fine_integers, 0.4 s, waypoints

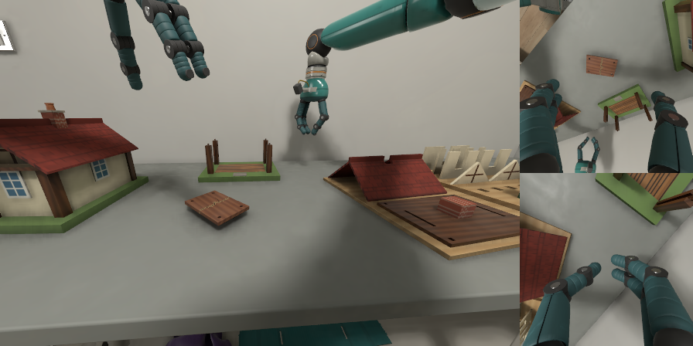R 449 -600 142, 2 -1 -100, 99 -13 2, 14, tips 0 -16 145, 12 15 146, -12 15 146. L 441 -160 238, 4 -25 -97, 99 17 0, 126, tips 0 75 145, 12 -74 147, -12 -74 147. Base. Head -46 18. Camera 160 -67 182, 66 -68 -31, -72 -70 0
44869,-59955,14197,23487,20554,191,1384,0,-1616,14527,1151,1476,14625,-1151,1481,14644,44124,-15972,23806,18956,22407,-2438,12610,0,7514,14544,1152,-7402,14656,-1152,-7403,14656,0,0,0,-7993,3141

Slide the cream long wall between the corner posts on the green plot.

44809,-59978,14199,23488,20557,207,1382,0,-1570,14580,1152,1511,14603,-1152,1513,14607,44077,-15968,23853,18946,22407,-2409,12610,0,7514,14544,1151,-7402,14656,-1152,-7403,14656,-5320,-4531,-2057,-7996,3141
